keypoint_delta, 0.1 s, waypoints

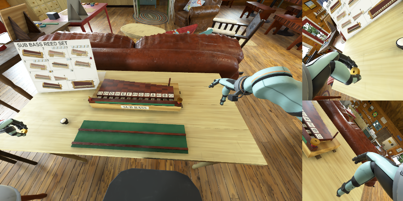R 300 371 321, 0 100 8, -15 -8 99, 81, tips 13 -10 103, 20 89 104, 5 89 105. L -596 468 183, 0 100 0, 58 0 -81, 19, tips 13 -22 104, 20 -53 105, 5 -55 105. Base. Camera 1331, -1 79 61, 100 1 0

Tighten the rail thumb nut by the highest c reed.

R458501508522497501468503485t500500500i500500500m501500500 L564452546492500512509501488t501485496i499507498m500508497 B500500500
